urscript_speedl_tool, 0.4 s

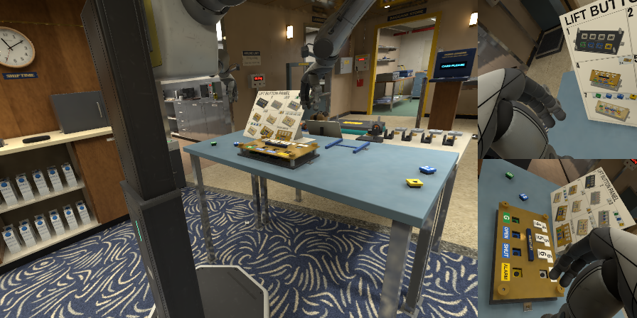R 235 106 792, 0 100 0, -16 0 99, 43, tips 14 21 134, 26 81 135, 7 81 135, -11 44 71. L -42 103 1306, 0 100 0, -23 0 -97, 45, tips 14 -20 134, 26 -81 136, 7 -81 135, -11 -44 71. Base. Camera 1196, -3 33 94, 100 9 0

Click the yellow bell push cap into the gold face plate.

speedl(in_tool([-0.001, -0.001, 0.001, 0.00, 0.00, 0.00]), a=5) # right
rq_move(148) # right
set_thumb([0.000, 0.000, 0.000]) # right
set_index([0.000, 0.000, 0.000]) # right
set_middle([0.000, 0.000, 0.000]) # right
set_ring([0.000, 0.000, 0.000]) # right
speedl(in_tool([0.002, 0.000, 0.000, 0.00, 0.00, 0.00]), a=5) # left
rq_move(144) # left
set_thumb([0.000, 0.000, 0.000]) # left
set_index([0.000, 0.000, 0.000]) # left
set_middle([0.000, 0.000, 0.000]) # left
set_ring([0.000, 0.000, 0.000]) # left
set_base([-0.113, 0.227, -0.137])
